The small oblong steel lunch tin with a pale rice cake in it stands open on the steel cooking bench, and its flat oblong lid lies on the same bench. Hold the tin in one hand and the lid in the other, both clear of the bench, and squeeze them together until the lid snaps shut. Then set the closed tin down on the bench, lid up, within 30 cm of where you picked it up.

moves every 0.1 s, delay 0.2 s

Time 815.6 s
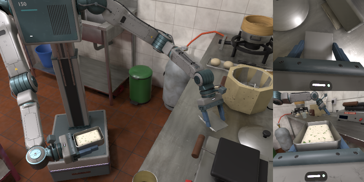C538 R460677396591501541541500409075e373650453 L592684425527580446410500456078e537636537

L431480483500522500500
L431480483500522500500
L431480482500522501500
L432480483500522501500
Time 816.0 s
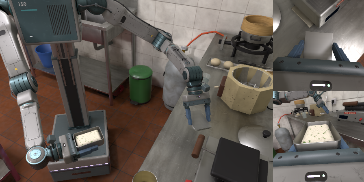C538 R460677396591501541541500409075e373650452 L569678419513579440402501479078e537636540

L431480483500522501500
L432480484500522500500
L431480484499522500500
L431482484499522500500
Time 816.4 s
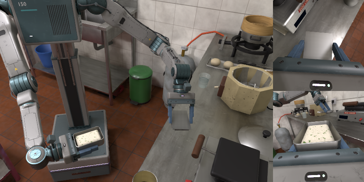C538 R460677396591501541541500409075e373650452 L546672413497580439400500505078e534642535

L431483484500522500500
L431484484500522500500
L431484485500522500500
L431486485500522500500
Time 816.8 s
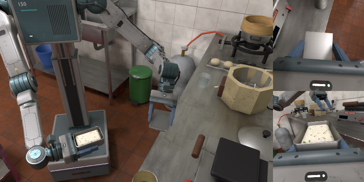C538 R460677396591501541541500409075e373650453 L523666408482579442405500530078e526650526

L431487485500522500500
L431489485500523501500
L431491486500523500500
L430494486500523500500
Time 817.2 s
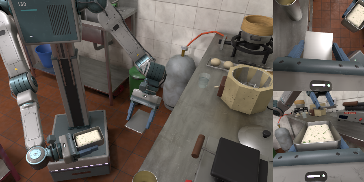C538 R460677396591501541541500409075e373650453 L500662402467579449416500554078e512660511

L430496486500522500500
L430498486500522500500
L432500486500522500500
L437503488500520500500
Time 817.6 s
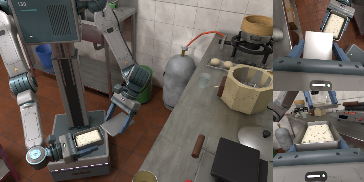C538 R460677396591501541541500409075e373650453 L477660397455579459433500574078e493665495

L446506490500517500500
L462511493500512500500
L478514497500507500500
L491512500
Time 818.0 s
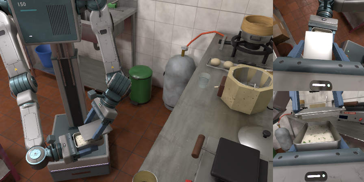C538 R460677396591501541541500409075e373650453 L455661393446579472453500588078e473667484

hold
hold
hold
hold
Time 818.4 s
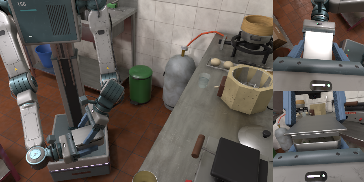C538 R460677396591501541541500409075e373650453 L450666392444579475459499591078e467667483

L500498502495500500500
L500499503491500501500
L500501504491500501500
L499502503
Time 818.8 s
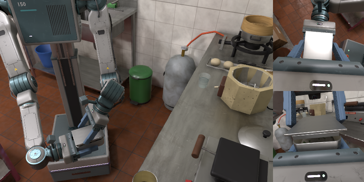C538 R460677396591501541541500409075e373650453 L450666392444579473458502591078e468668483

L498502498
L497501495
L496502495504500499500
L498502497507500499500
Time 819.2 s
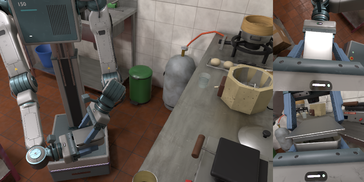C538 R460677396591501541541500409075e373650453 L450667392443576468458507591078e469670487

L499503500507500498500
L500503502505500499500
hold
hold
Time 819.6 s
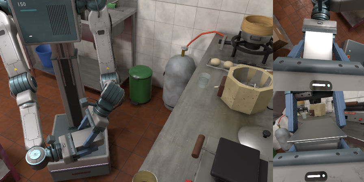C538 R460677396591501541541501409075e373649452 L449668391444579474459501591078e467668484

L500499502
hold
L499499501
L499500501
R499494502 L498503501
R499491502 L497506500
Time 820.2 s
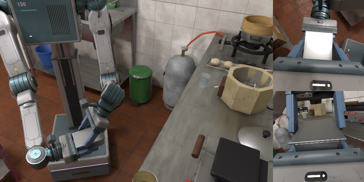C538 R460677396591501541541500409075e373650453 L450669391444579475459500591078e467668484

R499488502500500499500 L497510500
R499486502 L497514500
R500484501 L497516499
R501482501 L498517499
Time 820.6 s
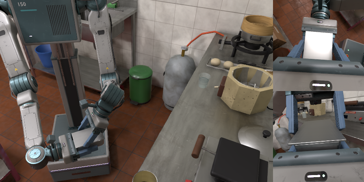C538 R459677396591501541540501409075e373650453 L449669391444579476459499591078e467668484

hold
hold
L499517500
hold
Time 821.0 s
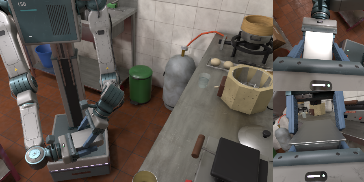C538 R459677396592501540540502408075e372651453 L449670391443579476459498591078e467668484

hold
R502486502 L500509500
R502490502 L501501500
R502493502 L502497500
R500496501 L501495501
R499498502 L500496501
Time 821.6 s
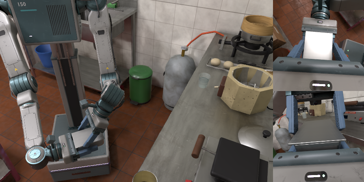C538 R459677396591500541541501409075e373650453 L449669391444579476459499591078e467668484

L499496501
hold
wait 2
L500498501
R499499501500500500530 L500499501
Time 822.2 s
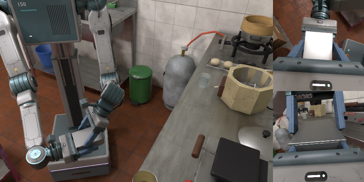C538 R460676396591500541541500409075e373650453 L449669391444579475459500591078e467668484

hold
hold
L499498501
R498498502
hold
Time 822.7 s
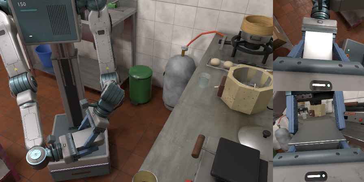C538 R460677396591500541541501409088e373649452 L450669391444579475459500591078e467668484

R497498502 L500498502
R492498499 L506496504
R484498495 L513495507
R472498489 L525493512500499500500
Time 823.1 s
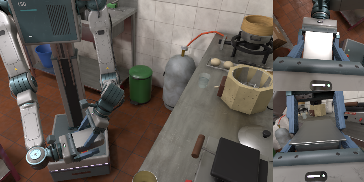C538 R460677396591500541541501409105e373650453 L449669391444579475459500591078e467668484

R462497484 L534494516500497500500
R455497482 L545495520500494500500
R454497481 L552498522500492500500
R461498485 L557501523500490500500
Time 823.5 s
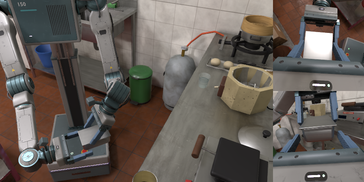C538 R452677393591500541541501409105e369650451 L457668394445579474458500591078e474668487

R471498489 L560505524500489499500
R483498495 L561506524500488499500
L561507524500487500500
L561506524500487500500
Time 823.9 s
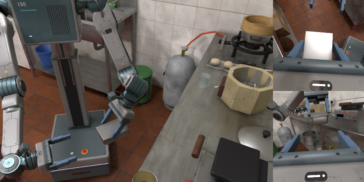C538 R439677387591500541541501409105e361650447 L475669401448579469448500586078e493667498

L561506524500487500500
L561506524499487500500
L560507524499487500500
L561507524500487499500
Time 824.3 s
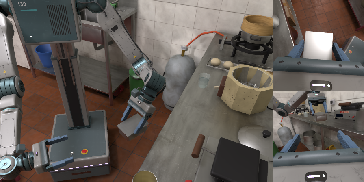C538 R437677386591500541541501409105e360650446 L497672409453579461436500577078e512661514

L561506524500487499500
L561506524500487500500
L561506524500487500500
L561506525500487500500
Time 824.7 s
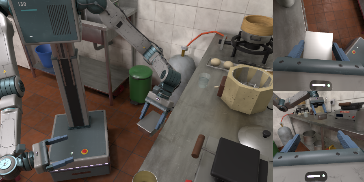C538 R437677386591500541541501409105e360650446 L518675416460579454425500566078e527650530

L561506524500487499500
L557508523500488499500
L551511521500490499500
L538516516500492500500
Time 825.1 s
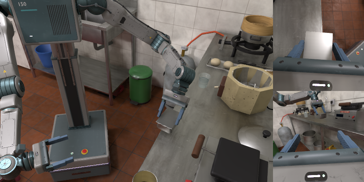C538 R437677386591500541541501409105e360650446 L539678424467579448416500554078e537637541

L526520512500494500500
L513520506
L505518504500499500515
L500511502
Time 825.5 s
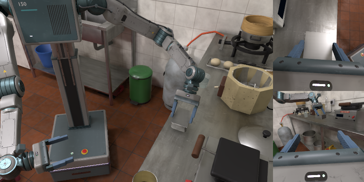C538 R437677386591500541541501409105e360650446 L554684429472579445410500545078e539632545

hold
hold
hold
hold
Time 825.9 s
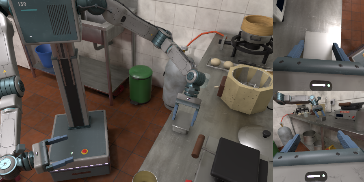C538 R437676386591500541541500409105e360650446 L556689430473579445410500544089e538635545

R499498501 L499497501
L500492504
L502485508
L504475511
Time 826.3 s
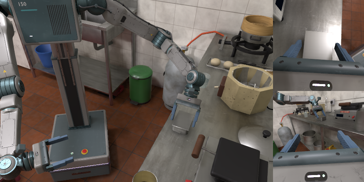C538 R437677386591500541541501409105e360650446 L556689430473579445410500544093e538635545

L504466513
L504459512
L503457510
L501463507
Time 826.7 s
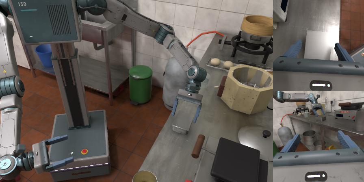C538 R437677386591500541541501409105e360650446 L557683433473579445410500544093e542627548

L500471505
L499483503
hold
hold
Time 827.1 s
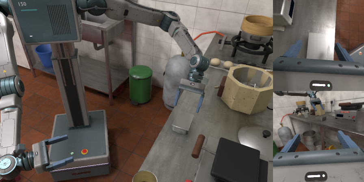C538 R437676386591500541541501409105e360650446 L558671435473579445410500544093e548610552

hold
hold
hold
L499497503
hold
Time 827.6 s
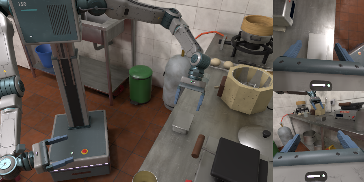C538 R437677386591500541541501409105e360650446 L559669435473579445410500544093e548608552

hold
hold
hold
hold
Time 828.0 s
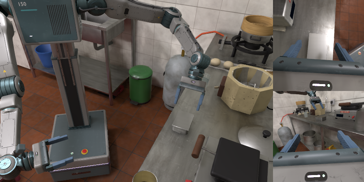C538 R437677386591500541541501409105e360650446 L559669436473579445410500544093e549607552

hold
hold
hold
hold
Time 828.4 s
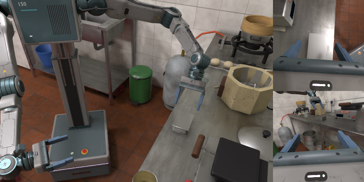C538 R437677386591500541541501409105e360650446 L559669436473579445410500544093e549607552

hold
hold
hold
hold
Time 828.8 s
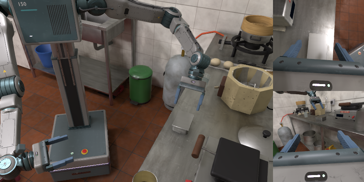C538 R437677386591500541541501409105e360650446 L559669436473579445410500544093e549607552

done
